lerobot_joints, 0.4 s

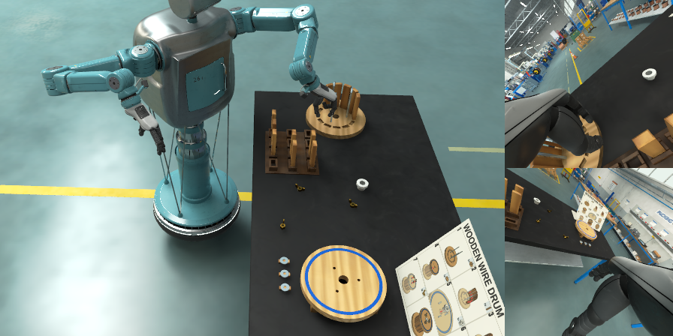R joints 93 107 -64 133 -92 72 -151, 358 -419 1103, 0 0 -100, 100 0 0, 96, tips 15 -12 123, 21 106 124, 4 106 125. L joints 115 25 -112 86 71 -90 111, 594 209 1030, 1 1 -100, -63 -78 -1, 17, tips 15 -25 124, 15 -69 126, 6 -44 74. Torso joints 305. Base. Camera 1451 -1032 2157, -51 51 -69, 69 72 2
{"right_j1.pos": 92.9, "right_j2.pos": 106.6, "right_j3.pos": -64.5, "right_j4.pos": 132.8, "right_j5.pos": -91.9, "right_j6.pos": 72.0, "right_j7.pos": -150.9, "right_grip.pos": 100, "right_thumb_x.pos": 15.0, "right_thumb_y.pos": -11.9, "right_thumb_z.pos": 123.1, "right_index_x.pos": 21.2, "right_index_y.pos": 105.6, "right_index_z.pos": 124.2, "right_middle_x.pos": 4.1, "right_middle_y.pos": 106.2, "right_middle_z.pos": 125.3, "left_j1.pos": 114.7, "left_j2.pos": 25.3, "left_j3.pos": -112.2, "left_j4.pos": 86.2, "left_j5.pos": 71.3, "left_j6.pos": -90.1, "left_j7.pos": 111.2, "left_grip.pos": 17, "left_thumb_x.pos": 14.6, "left_thumb_y.pos": -24.5, "left_thumb_z.pos": 124.1, "left_index_x.pos": 15.0, "left_index_y.pos": -68.7, "left_index_z.pos": 125.8, "left_middle_x.pos": 6.2, "left_middle_y.pos": -43.8, "left_middle_z.pos": 74.5, "t1.pos": 304.6, "forward.pos": 0.0, "left.pos": 0.0, "turn_left.pos": 0.0}

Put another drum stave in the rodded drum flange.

{"right_j1.pos": 92.9, "right_j2.pos": 106.6, "right_j3.pos": -64.6, "right_j4.pos": 132.8, "right_j5.pos": -92.0, "right_j6.pos": 71.8, "right_j7.pos": -150.8, "right_grip.pos": 100, "right_thumb_x.pos": 15.0, "right_thumb_y.pos": -11.9, "right_thumb_z.pos": 123.1, "right_index_x.pos": 21.2, "right_index_y.pos": 105.6, "right_index_z.pos": 124.3, "right_middle_x.pos": 4.0, "right_middle_y.pos": 106.1, "right_middle_z.pos": 125.3, "left_j1.pos": 109.6, "left_j2.pos": 15.8, "left_j3.pos": -111.3, "left_j4.pos": 78.9, "left_j5.pos": 69.8, "left_j6.pos": -86.4, "left_j7.pos": 110.4, "left_grip.pos": 18, "left_thumb_x.pos": 14.7, "left_thumb_y.pos": -24.3, "left_thumb_z.pos": 124.2, "left_index_x.pos": 14.7, "left_index_y.pos": -68.2, "left_index_z.pos": 125.7, "left_middle_x.pos": 6.0, "left_middle_y.pos": -44.0, "left_middle_z.pos": 74.7, "t1.pos": 305.4, "forward.pos": 0.2, "left.pos": -0.1, "turn_left.pos": 0.0}
